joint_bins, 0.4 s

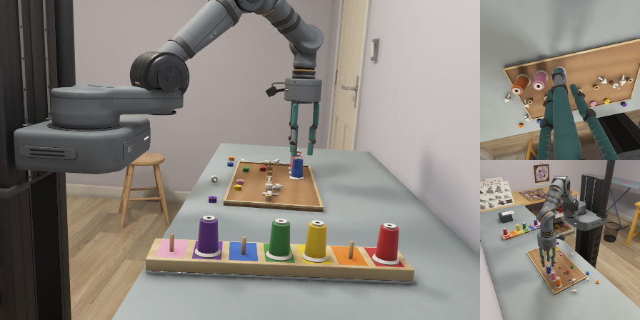R joints -30 -8 40 84 -19 66 -10, 536 335 91, 1 0 -100, 50 -86 1, 46. Torso joints 710. Base. Camera 431 -924 335, -5 97 -22, 100 6 5

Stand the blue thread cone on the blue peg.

129 128 140 136 137 104 134 92 128 128 128 128
